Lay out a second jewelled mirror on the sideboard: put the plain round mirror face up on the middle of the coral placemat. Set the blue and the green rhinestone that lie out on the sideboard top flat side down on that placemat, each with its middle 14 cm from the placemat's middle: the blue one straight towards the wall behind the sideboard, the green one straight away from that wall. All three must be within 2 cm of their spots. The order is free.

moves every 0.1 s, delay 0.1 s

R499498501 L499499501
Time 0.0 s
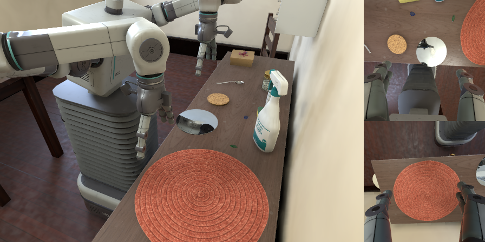C537 R484598369500600500538500592126t500425646i512574647m488574647e388545362 L522588456500600500462500408126t500575645i512426647m488426647e538545548

hold
hold
L500498502
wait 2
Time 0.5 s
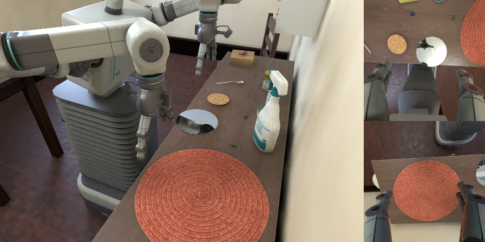C537 R484598369500600500538500592126t500425646i512574647m488574647e388545362 L522588456500600500462500408126t500575645i512426647m488426647e538545548

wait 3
R499500501 L500499503
R499508500498499497500t500506500i500494500m500494500 L503499511
R500517499496497494500t500512500i500489500m500489500 L507499520
R500522498496496492500i500489500m500489500 L508499525
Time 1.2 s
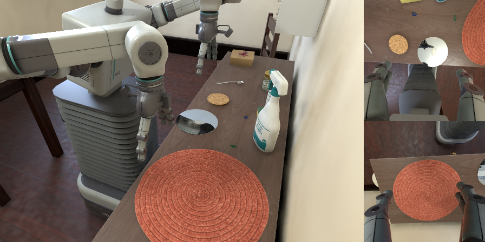C537 R484601368503600498537501593125t500428646i512570647m488570647e387547361 L523588459500600500462500408126t500575645i512426647m488426647e538545549

R500523498496496491500t500510499i500490499m500490499 L509499526
R501524498496496491500t500507500i500489500m500489500 L509499525
R502526499495496491500t500506500i500489500m500489500e501584497 L510499526
R504534500494494490500t500505500i500488500m500488500 L514499534e499505533
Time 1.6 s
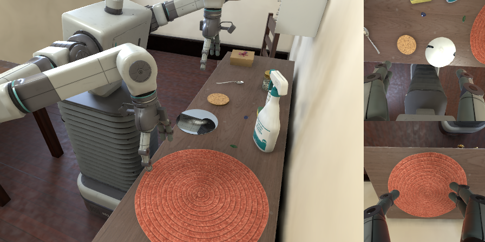C537 R486611367516598493531501595098t500441646i512556647m488556647e383573357 L527588469500600500462500408126t500575645i512426647m488426647e539547560

R505543502492492488500t500506500i500489499m500489499 L518498544
R513538514492489488500t500507500i500489494m500489494e492542515 L519497550
R520532527494487492500t500508500i500488489m500488489e502512503 L519500552
R523517529496488497500t500509499i500487485m500487485e514484490 L517499543
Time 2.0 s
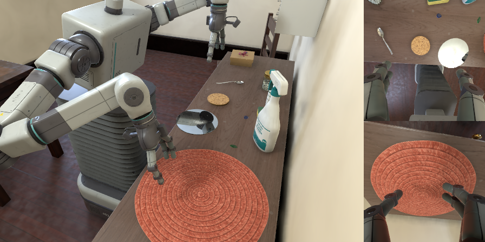C537 R491628370533594488519506598077t500448646i512542644m488542644e381603363 L535588488500600500462500408126t500575645i512426647m488426647e538550577

R518506525498491501500t500509496i500489489m500489489e521484488 L513499532
R514500522499493503500t500509492i500490494m500490494e528503493 L511499527
R513499522500493503500t500509489i500491498m500491498e533526500 L509499525
R518498528500491504500t500512487i500494499m500494499e545537505 L511499531
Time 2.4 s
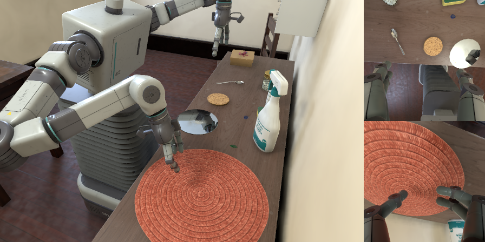C537 R499631381532594489506509599051t500459641i512528631m488528631e389600360 L541589502500600500462500408126t500575645i512426647m488426647e534554591

R525497538500489505500t500510491i500495500m500495500e559534507 L515499539
R529495544500487506500t500508495e565521507 L515499537
R530496546500487507500t500506499e564506505 L511499528
R530496546500487507500t500506500e562492504 L505498516
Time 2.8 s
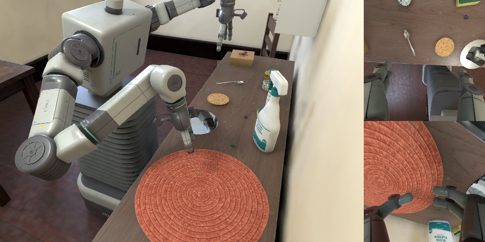C537 R510631397526596494488509599034t500471629i512522631m488522631e411612362 L547589516500600500462500408126t500575645i512426647m488426647e529557603

R529496545500487506500t500505500e558483505 L501498506
R529496544500486506500e556479507
R529496545500486507500e556474511
R529496545500487507500e554470514
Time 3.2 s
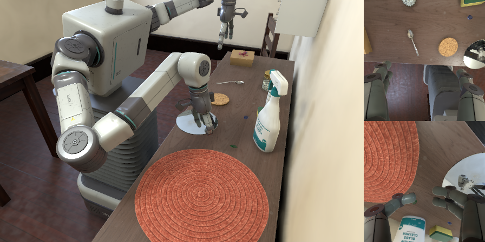C537 R523630416516599498468508594028t500477630i512522631m488522631e437607364 L548589519500600500462500408126t500575645i512426647m488426647e527558606

R530495546500487506500e552466518
R530497544501487506500e549474525
R531496545501486506500e548481532
R533498541500485505500e545480535
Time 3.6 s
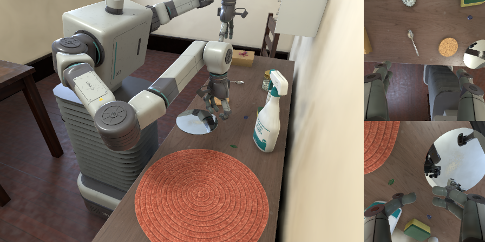C537 R536629436506600500449503586028t500477630i512522631m488522631e459593372 L548588519500600500462500408126t500575645i512426647m488426647e527558606

R538498536500485504500e541482538
R544498529500484502500
R546501522501483501500
R543506514501485499500
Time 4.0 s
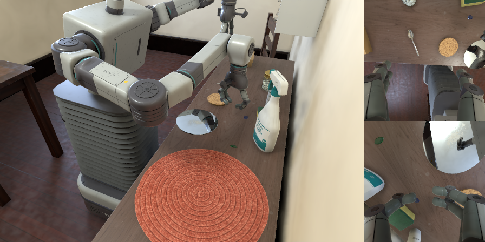C537 R554629450500600500431500572028t500477630i512522631m488522631e477586389 L549589519500600500462500408126t500575645i512426647m488426647e527558606

R534516508500489499500
R522521502500493499500
R510520499
R502514497
